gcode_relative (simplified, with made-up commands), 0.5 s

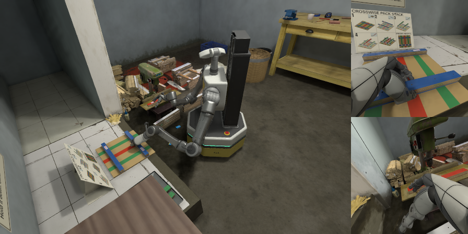R 599 -127 113, 73 26 -64, 31 -95 -3, 102, tips 9 -8 133, 26 110 135, 6 110 135, -11 43 72. L 680 343 36, 42 -42 -80, -71 -70 -1, 27, tips 15 -27 134, 26 -71 136, 7 -71 136, -11 -47 60. Base. Camera 170 1427 1159, 12 -78 -61, -99 -10 -5

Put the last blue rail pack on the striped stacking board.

T1 G91 G1 X0.0 Y0.0 Z0.0 A0.0 B0.0 C0.0 S70.5
T1 M100 (thumb) 1.3 8.2 0.3
T1 M100 (index) -0.1 -17.6 -0.2
T1 M100 (middle) 0.9 -17.4 0.0
T2 G91 G1 X0.1 Y-0.7 Z-0.6 A0.0 B0.0 C0.0 S33.8
T2 M100 (thumb) -1.0 13.6 2.6
T2 M100 (index) 1.1 -10.0 1.2
T2 M100 (middle) 0.1 -10.0 1.7
